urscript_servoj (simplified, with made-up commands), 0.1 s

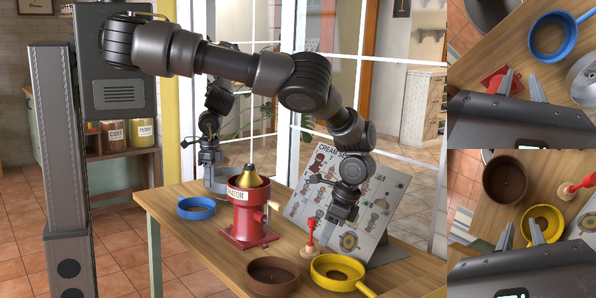R joints 80 25 -127 60 -54 29 -15, 537 -304 146, -26 19 -95, 58 82 0, 32. L joints 79 14 -126 120 -60 -28 -17, 332 140 160, 0 0 -100, 49 87 0, 32. Torso joints 915. Base. Camera 28 -1229 678, 24 93 -28, 97 -25 0
right: servoj([1.3997, 0.4439, -2.2109, 1.0458, -0.9449, 0.5069, -0.2570])
right: rq_move(182)
left: servoj([1.3867, 0.2369, -2.1965, 2.0947, -1.0497, -0.4802, -0.2984])
left: rq_move(180)
set_torso([0.915])
set_base([0.000, 0.000, 0.0000])

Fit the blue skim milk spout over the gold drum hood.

right: servoj([1.3755, 0.4272, -2.2169, 0.9964, -0.9195, 0.3729, -0.3871])
left: servoj([1.2553, 0.3181, -2.1938, 2.0578, -1.0348, -0.5938, -0.2564])
set_base([0.000, 0.000, 0.0004])
